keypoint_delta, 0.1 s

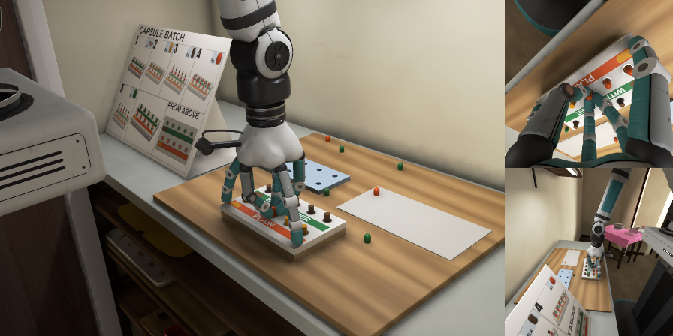R 1 401 717, 0 100 0, 79 0 61, 5, tips 0 -10 146, 89 -29 145, 6 9 146, -6 10 146, -90 -29 145. Base. Camera 451, -3 41 91, 100 8 0

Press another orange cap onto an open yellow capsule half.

R500503500503499503494499496t500507496i500500500m496494497r504494496l500500500 B500500500
